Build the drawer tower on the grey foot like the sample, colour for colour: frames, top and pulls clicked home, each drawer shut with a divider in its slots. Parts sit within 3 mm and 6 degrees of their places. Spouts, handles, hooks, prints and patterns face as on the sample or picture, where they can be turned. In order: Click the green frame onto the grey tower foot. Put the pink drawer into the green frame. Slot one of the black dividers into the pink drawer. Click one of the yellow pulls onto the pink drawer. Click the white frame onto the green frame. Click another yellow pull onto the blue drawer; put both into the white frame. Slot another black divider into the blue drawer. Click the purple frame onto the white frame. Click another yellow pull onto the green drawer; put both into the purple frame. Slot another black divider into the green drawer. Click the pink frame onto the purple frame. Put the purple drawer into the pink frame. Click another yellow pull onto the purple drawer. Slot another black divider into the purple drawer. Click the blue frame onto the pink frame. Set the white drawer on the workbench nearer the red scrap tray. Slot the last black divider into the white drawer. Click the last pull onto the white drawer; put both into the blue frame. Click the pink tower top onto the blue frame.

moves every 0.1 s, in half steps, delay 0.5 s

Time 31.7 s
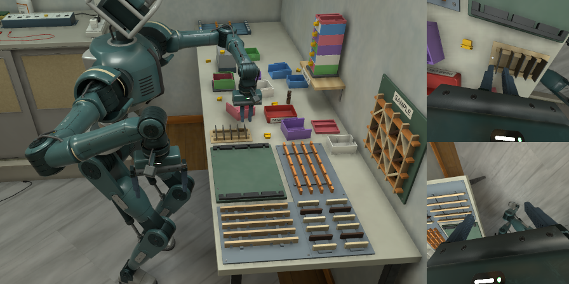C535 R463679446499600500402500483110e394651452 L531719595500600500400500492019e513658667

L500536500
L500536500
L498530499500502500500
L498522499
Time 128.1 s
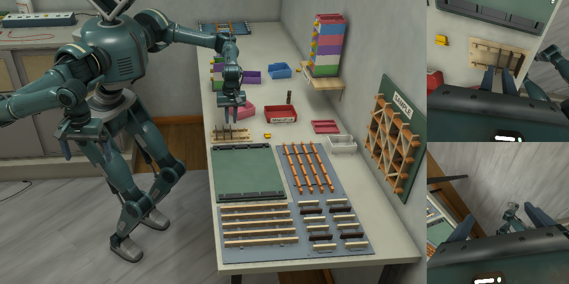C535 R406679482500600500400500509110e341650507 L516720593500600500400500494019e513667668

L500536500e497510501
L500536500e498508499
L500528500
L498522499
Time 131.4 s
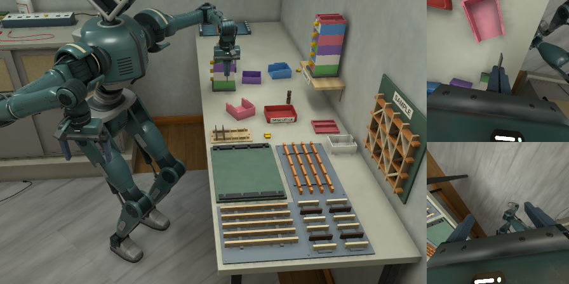C535 R406679482500600500400500509110e341650507 L514699662500600505400500497001e491653730

L498520546503500499500
L500524518
L502516505
L500508500
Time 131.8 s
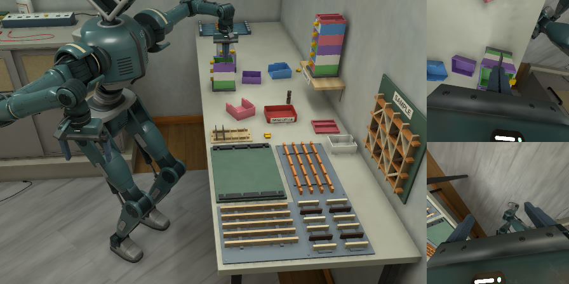C535 R406679483500600500400500509110e341650507 L513691689500600507400500498001e469649744

L500504500
hold
hold
hold
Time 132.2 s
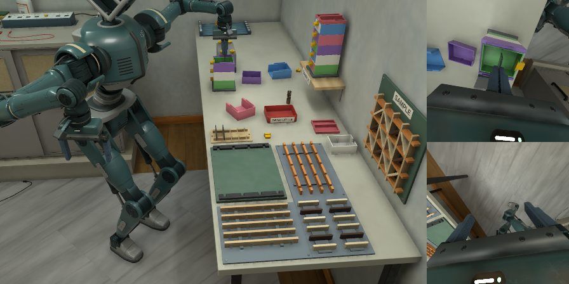C535 R406679482500600500400500509110e341650507 L513694702500600509400500498001e459649748

L501500498
L500504496501500503500
L500508496
L499510497
L501508498
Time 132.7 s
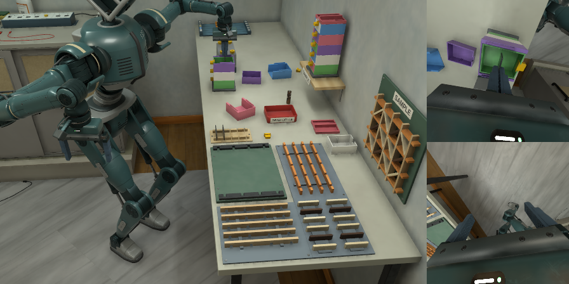C535 R406679483500600500400500509110e341650507 L513695702500600509400500498001e459648748

L500506496
L500506496496500500500
L499506497491500500500
L500508500487500500500
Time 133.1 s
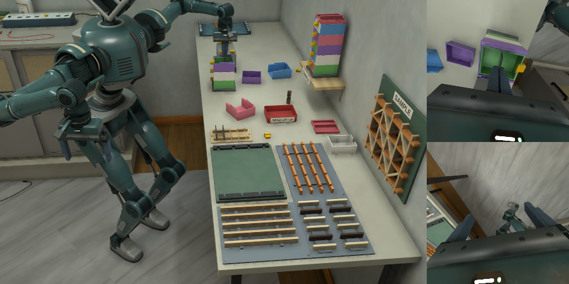C535 R406679482500600500400500509110e341650507 L513696701499600509400499498001e460648748

L500510500489500499500
L500512500494500499500
L500512500497502501500
L500512500
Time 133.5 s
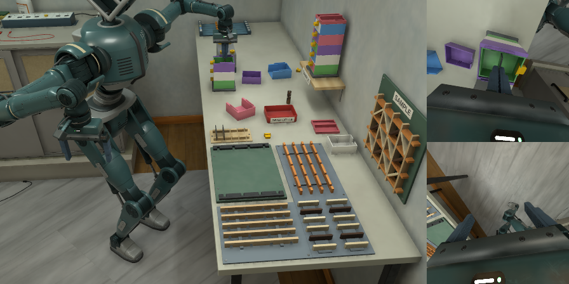C535 R406679482500600500400500509110e341650507 L513697701499600507400499498001e460648748

hold
hold
hold
L500506500
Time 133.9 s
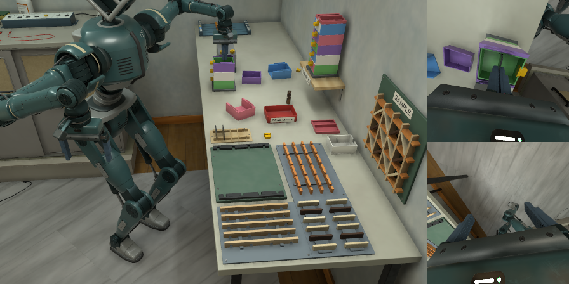C535 R406679483500600500400500509110e341650507 L513699701499600501400499498001e457648749

L500514500
L500520500
L498520499
L500516500
L500512500
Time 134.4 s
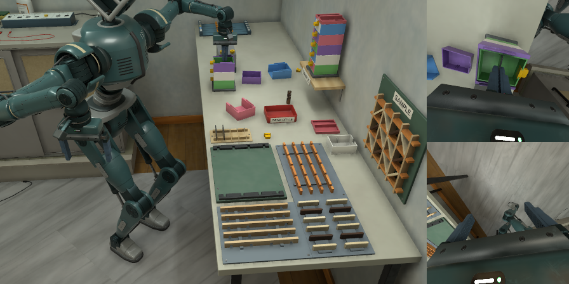C535 R406679483500600500400500509110e341650507 L513701701499600501400499499001e456648749

hold
hold
hold
L501500498500500500512
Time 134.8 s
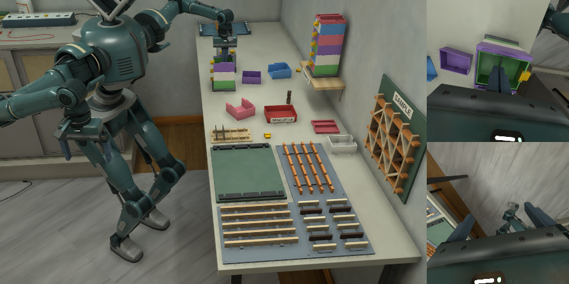C535 R406679483500600500400500509110e341650507 L512704701499600501400499499001e456648749

hold
L500500500
hold
hold
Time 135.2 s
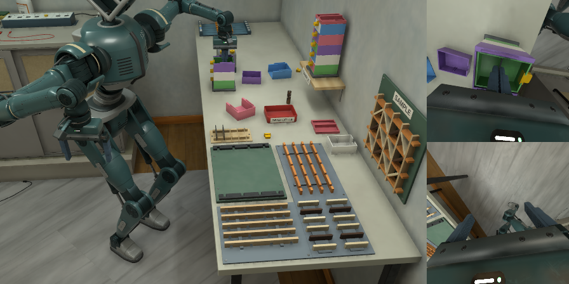C535 R406679483500600500400500509110e341650507 L513706701499600501400499499001e456648749

hold
hold
hold
L500482500
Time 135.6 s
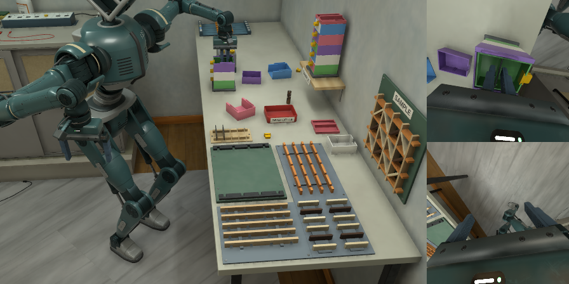C535 R406679482500600500400500509110e341650507 L513706701499600501400499499013e457648749

L500464500
L500444500
L503438490498498499500
L515462445494488499500
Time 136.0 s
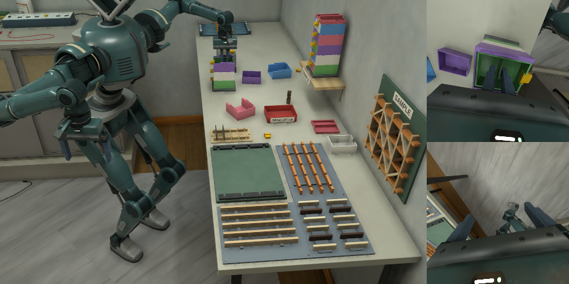C535 R406679482500600500400500509110e341650507 L513706701499600501400499499013e457648749

L529494393487476500540
L537518366485470499540
L536528363483470498540
L534536367484470496540
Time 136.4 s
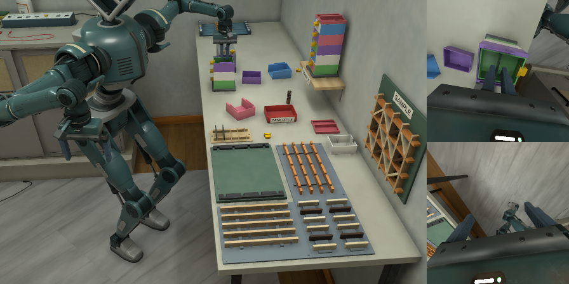C535 R406679483500600500400500509110e341650507 L513695700499600500400499498013e457648749

L536540367484470496540
L538544368485470494540
L536550372485472494540e578518430
L532558388488476493540e564522430
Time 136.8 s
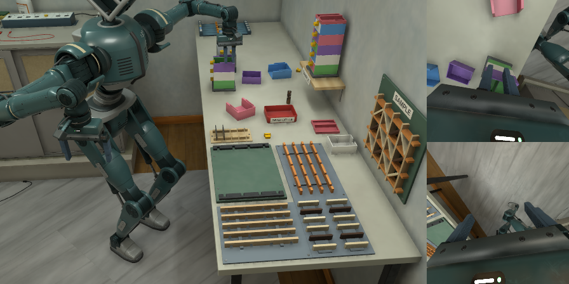C535 R406679482500600500400499509110e341650507 L519697676501600491402499480031e475650741

L528562408489480494540e548522444
L516560443493486496500
L510546473
L504528493
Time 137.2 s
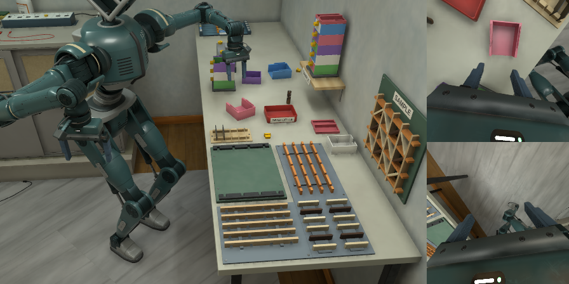C535 R406679482500600500400499509110e341650507 L526705652506598483408499462063e489654731

L501514498498500499500
hold
L500502500
hold
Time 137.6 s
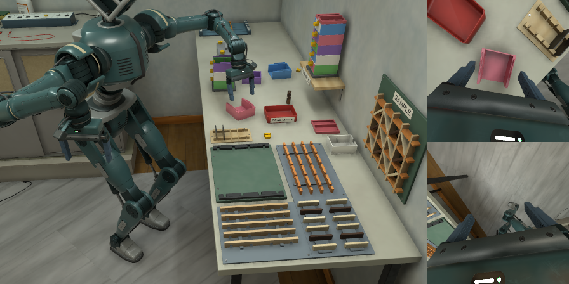C535 R406679482500600500400499509110e341651507 L530717635512597478413499451099e500658719

hold
L502508501
L502518501
L502530501
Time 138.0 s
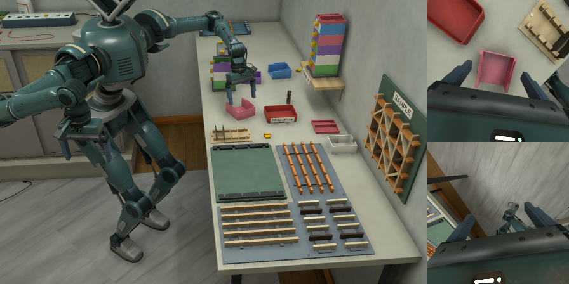C535 R406679482500600500400500509110e341651507 L531720635512597477413499450107e500660718

L502538501503498499500
L500542500
L500540500
L499532502
L500524500
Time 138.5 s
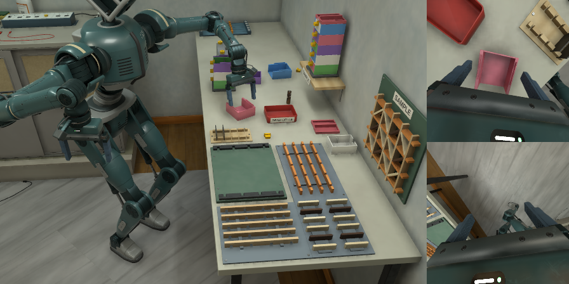C535 R406679482500600500400500509110e341651507 L531722635512597477413499451107e500660718

L500516500
L500508500
hold
L500500500
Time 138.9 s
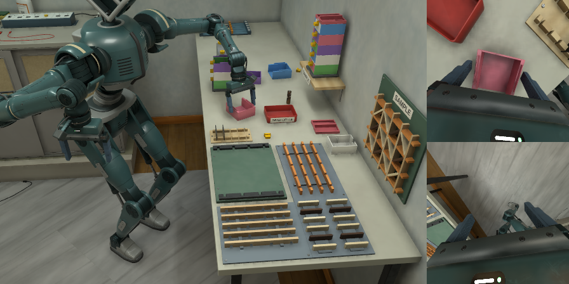C535 R406679482500600500400500509110e341651507 L531730635513597479414500450107e501663716

L500500500500500500479
hold
hold
hold
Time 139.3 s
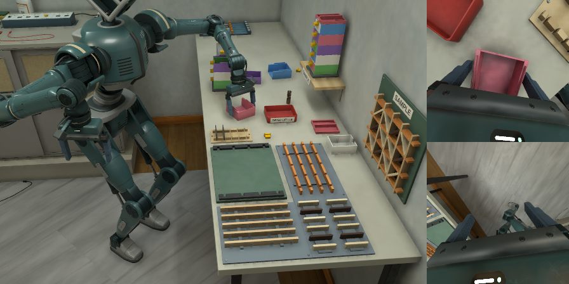C535 R406679483500600500400500509110e341651507 L531733635513597479414500450107e501664716

hold
hold
L500500500500500500493
L500500500500500500504
hold
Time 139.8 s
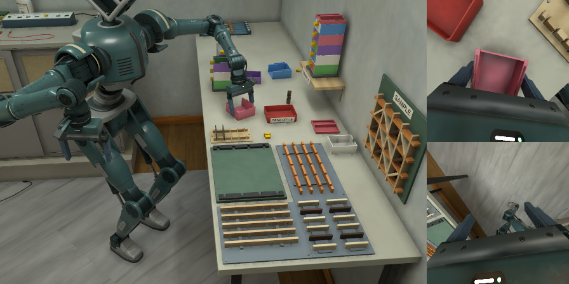C535 R406679482500600500400500509110e341651507 L531733635513597479414500450091e501664716

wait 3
L500484500
L499464502
L497432510500496500500
L495408522500490500500
L492396541500482500500
L488398557500474500500
L484410573500466500500
L480422585500460500500
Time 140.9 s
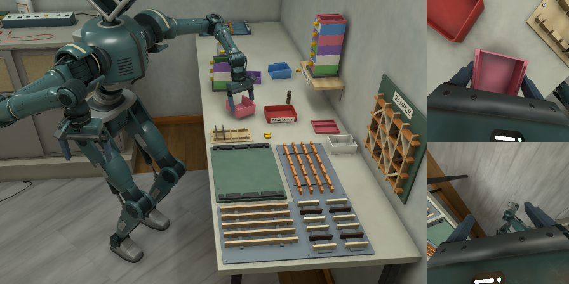C535 R406679482500600500400500509110e341651507 L531728635513597479414500450091e501663717

L478434597500456500500
L476444605499452502500
L474452609499450502500
L475458611502448501500
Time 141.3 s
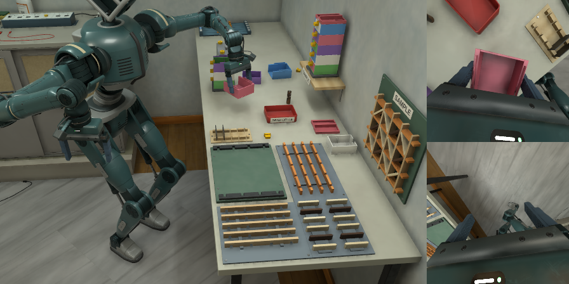C535 R406679482500600500400500509110e341651507 L528705647517597481424500434091e493655727

L474464613502448501500
L473470615500446500500e402498541
L474484613500448500500
L476500605500452500500
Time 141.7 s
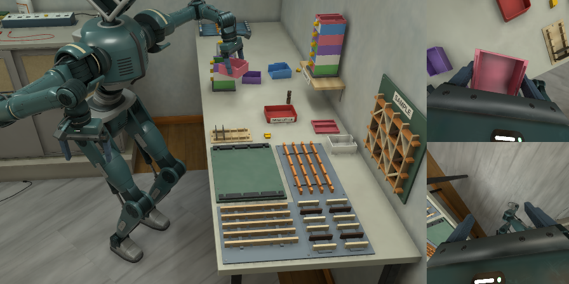C535 R406679483500600500400500509110e341651507 L524694665522597486446500416091e481652737

L482516572502468501500
L490526536500484500500
L499524511500494500500
L501518503
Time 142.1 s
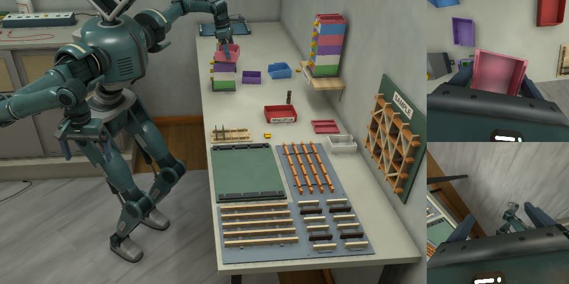C535 R406679482500600500400500509110e341650507 L519687689526597495482500402091e462649747

L500508500
hold
hold
hold
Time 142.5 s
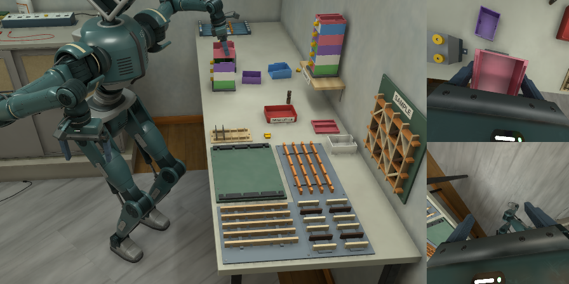C535 R406679482500600500400499509110e341650507 L516690702526597501502500400091e447649751

hold
L499504497502500501490
L498508495503500504500
L498512495
L499512497
L500512500
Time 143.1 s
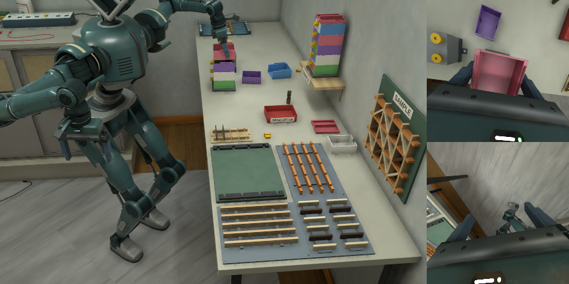C535 R406679482500600500400500509110e341650507 L516692702526597501502500400091e446649751

L500510500
L500512500
L500514500
L500518500
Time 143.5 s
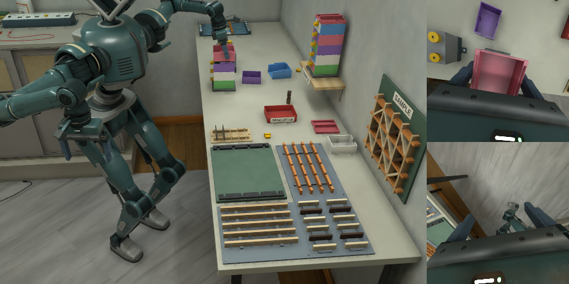C535 R406679482500600500400500509110e341650507 L515694701524597502502501400091e448648751

L503524499e502508501
L502526501
L503530499
L503532499
